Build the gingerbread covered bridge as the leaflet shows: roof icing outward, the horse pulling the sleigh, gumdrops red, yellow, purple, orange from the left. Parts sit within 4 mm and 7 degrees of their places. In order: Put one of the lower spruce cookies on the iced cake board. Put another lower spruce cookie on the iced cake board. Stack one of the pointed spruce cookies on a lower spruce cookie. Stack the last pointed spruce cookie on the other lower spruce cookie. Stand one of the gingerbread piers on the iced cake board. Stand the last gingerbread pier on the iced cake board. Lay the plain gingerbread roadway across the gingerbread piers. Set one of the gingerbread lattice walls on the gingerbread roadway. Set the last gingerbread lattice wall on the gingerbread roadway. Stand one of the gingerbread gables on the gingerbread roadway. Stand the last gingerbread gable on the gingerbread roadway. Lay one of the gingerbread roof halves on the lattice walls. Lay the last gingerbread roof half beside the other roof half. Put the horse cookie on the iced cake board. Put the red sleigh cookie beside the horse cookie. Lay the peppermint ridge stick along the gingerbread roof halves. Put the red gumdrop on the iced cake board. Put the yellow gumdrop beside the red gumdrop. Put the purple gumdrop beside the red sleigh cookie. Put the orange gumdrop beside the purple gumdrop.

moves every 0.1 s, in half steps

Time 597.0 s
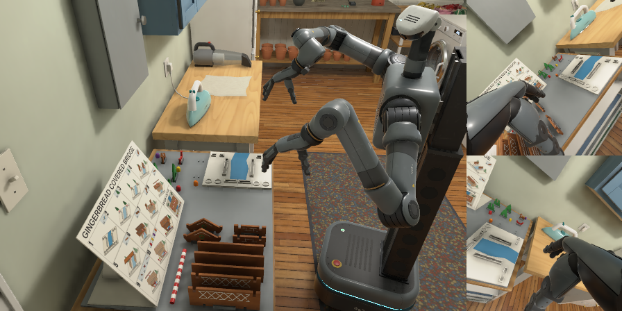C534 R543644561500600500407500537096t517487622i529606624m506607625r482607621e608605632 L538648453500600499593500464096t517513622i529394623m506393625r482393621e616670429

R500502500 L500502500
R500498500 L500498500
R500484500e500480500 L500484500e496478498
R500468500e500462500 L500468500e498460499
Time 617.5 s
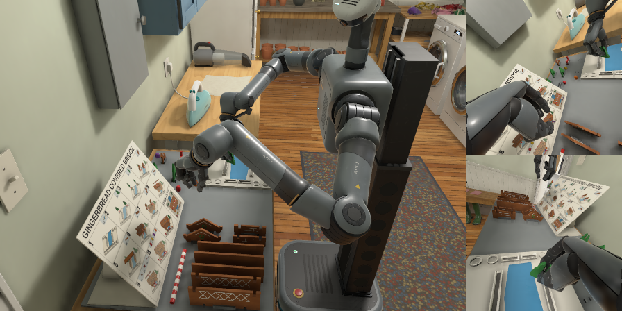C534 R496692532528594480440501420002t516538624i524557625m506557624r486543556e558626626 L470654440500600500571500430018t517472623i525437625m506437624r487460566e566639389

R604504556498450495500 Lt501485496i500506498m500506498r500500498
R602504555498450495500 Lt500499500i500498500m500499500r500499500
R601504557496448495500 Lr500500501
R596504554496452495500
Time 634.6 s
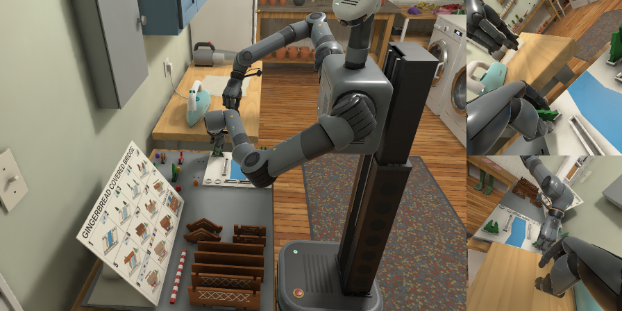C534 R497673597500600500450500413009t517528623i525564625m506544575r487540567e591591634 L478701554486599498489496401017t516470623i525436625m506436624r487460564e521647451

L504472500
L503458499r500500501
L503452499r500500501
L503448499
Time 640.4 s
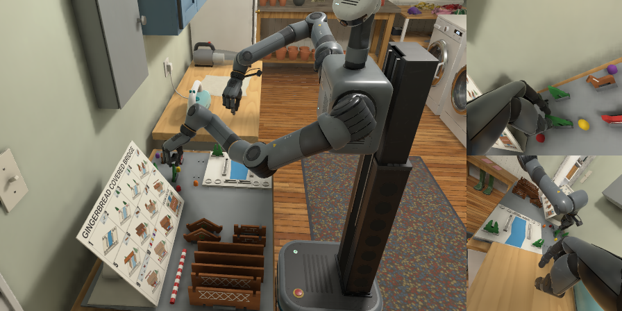C534 R497673597500600500450500413009t517528623i525564625m506544575r487540567e591591634 L438692517499599486590507542000t517464624i524444626m506456575r487460567e523649465

Lt500498499i500503499
Lt501494498i499506497m500500499r500500499
Lt502490496i499510495m500500497r500500497
Lt502488496i499511495
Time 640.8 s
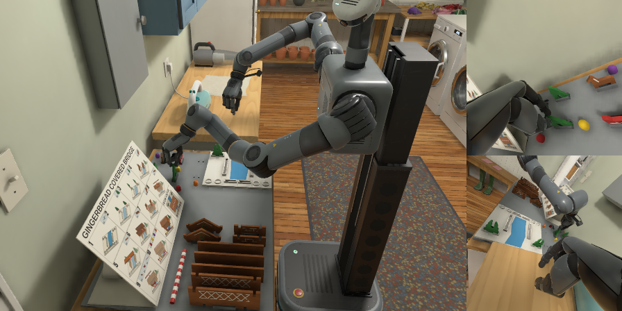C534 R497673597500600500450500413009t517528623i525564625m506544575r487540567e591591634 L437692517499599486590507542000t516463624i524446625m506456573r487460565e523649465

Lm500500497r500500497
L505498498i499510496m500500497r500500497
L505484498m500500497r500500497
L505468498
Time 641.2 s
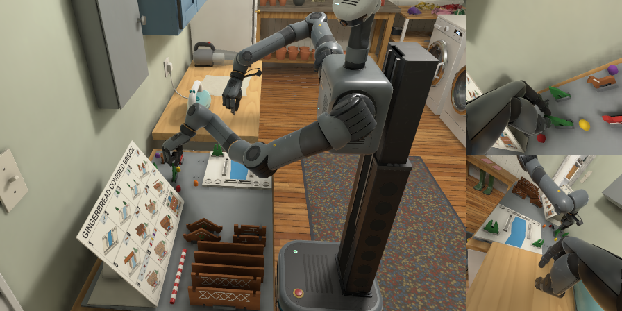C534 R497673597500600500450500413009t517528623i525564625m506544575r487540567e591591634 L438691517499599486590507542000t515462623i524446625m506456569r487460561e523649464

L506450501m500500497r500500497
L512436502
L534428509
L558430518t504490497m500500497r500499498e490482506
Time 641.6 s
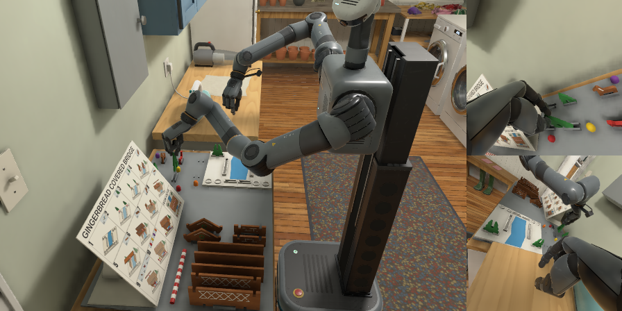C534 R497673597500600500450500413009t517528623i525564625m506544575r487540567e591591634 L441678518498599486590507542000t515462623i524446625m506456567r487460559e522647463

L585454528e490484497
L602482535e488482493
L608500536m500499499r500498499e490484497
L609504538e484472500
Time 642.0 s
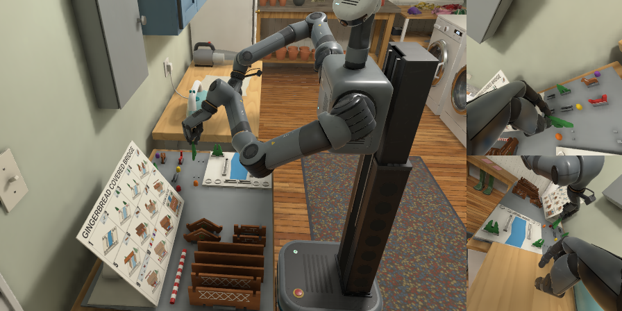C534 R497673597500600500450500413009t517528623i525564625m506544575r487540567e591591634 L460671525497599486590508542000t516462623i524446625m506455564r487458557e520645460

L611506539e462424495
L611508535e452388501
L608508531497498496500e464394519
L608506531e480414537
